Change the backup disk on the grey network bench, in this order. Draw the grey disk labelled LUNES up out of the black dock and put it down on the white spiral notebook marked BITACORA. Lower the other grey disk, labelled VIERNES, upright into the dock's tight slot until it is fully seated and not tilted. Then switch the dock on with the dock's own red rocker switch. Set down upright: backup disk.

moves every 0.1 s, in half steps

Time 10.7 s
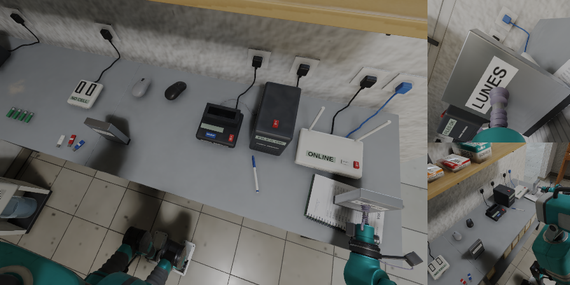C568 R599652261529500596567571480000e529616196

hold
hold
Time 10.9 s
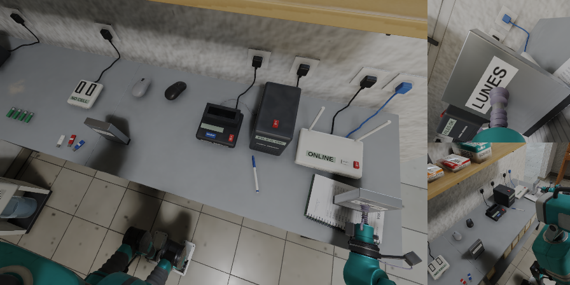C568 R599653261529500596567571480000e529616196

hold
hold
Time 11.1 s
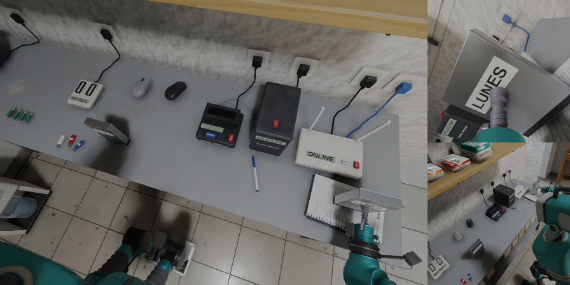C568 R599652261529500596567571480000e529616196

R497500499502500499500
R499502498504500501500
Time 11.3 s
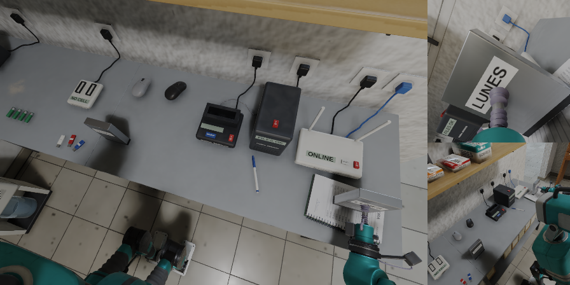C568 R599653261529500596567571480000e529616196

R499504498
R499504498504500501500
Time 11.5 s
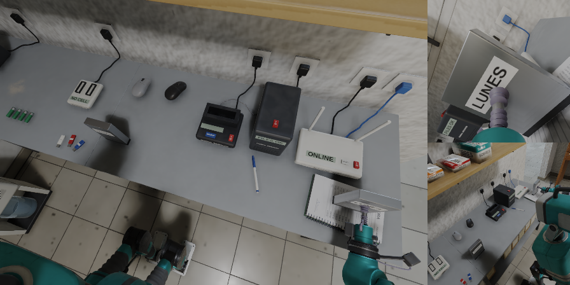C568 R599653261529499596567572481000e529617197

R497504499
R500506500
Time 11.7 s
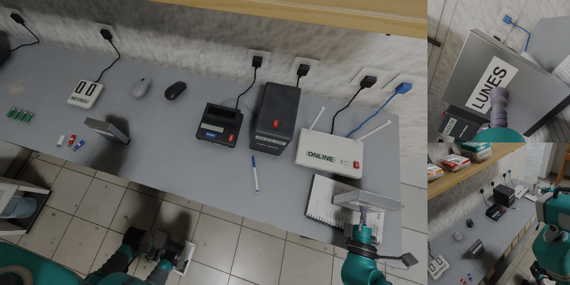C568 R599654261529497596567572482000e529618198

R500506500
R500506500
